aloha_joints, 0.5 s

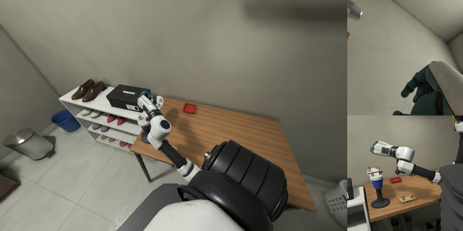R joints -2 11 118 -58 -27 -18, 484 -350 330, 55 -83 7, 79 55 28, 13, tips 15 27 124, 15 67 125, 6 43 74, -10 40 66, -22 39 60. Torso joints 384. Base. Head -47 45. Camera 54 -63 687, 47 -51 -72, -73 -68 1
[-0.041, 0.186, 2.067, -1.013, -0.466, -0.314, 0.14, 0.015, 0.027, 0.124, 0.015, 0.067, 0.125, 0.006, 0.043, 0.074, -0.010, 0.040, 0.066, -0.022, 0.039, 0.060, 0.384, 0.000, 0.000, 0.000, -0.819, 0.787]

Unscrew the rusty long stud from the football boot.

[0.174, 0.003, 2.072, -0.892, -0.963, -0.112, 0.14, 0.015, 0.026, 0.124, 0.015, 0.067, 0.126, 0.006, 0.043, 0.074, -0.010, 0.040, 0.066, -0.021, 0.039, 0.060, 0.384, 0.000, 0.000, 0.000, -0.817, 0.787]
